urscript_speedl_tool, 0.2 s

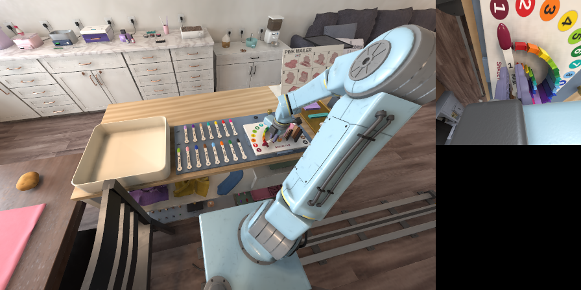R 266 534 463, 0 100 -1, -49 1 87, 11. Camera 608, 0 78 62, 100 0 0

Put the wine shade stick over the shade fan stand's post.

speedl(in_tool([-0.001, 0.001, 0.088, 0.00, 0.00, 0.00]), a=5)
rq_move(255)
